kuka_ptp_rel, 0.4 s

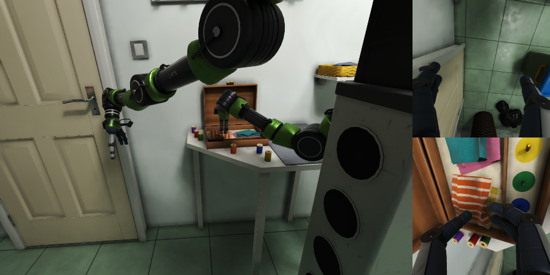R joints -46 31 82 -47 -65 -131, 626 182 855, 44 0 -90, -90 2 -44, 30, tips 0 -24 146, 12 23 147, -12 23 147. L joints 42 64 21 -28 -115 -47, 529 683 818, 0 0 -100, -100 0 0, 126, tips 0 75 145, 12 -74 147, -12 -74 147. Torso joints 494. Base. Camera -313 316 1200, 92 -5 -39, -7 -100 -4

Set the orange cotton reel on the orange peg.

R: PTP_REL {A1 3.41, A2 5.10, A3 -1.89, A4 10.19, A5 -8.07, A6 -6.81}
R: GRIP(30.3)
L: PTP_REL {A1 0.00, A2 -0.03, A3 0.08, A4 -0.01, A5 -0.03, A6 -0.02}
